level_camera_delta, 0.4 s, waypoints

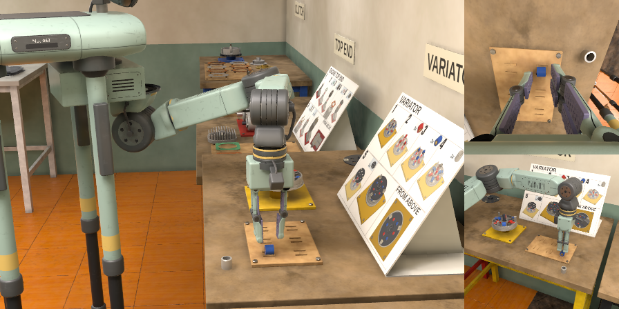R 67 491 1085, 0 100 0, -99 0 -11, 30. Base. Camera 555, 0 30 96, 100 1 0

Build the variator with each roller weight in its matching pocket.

R501522502500499500500 B500500500
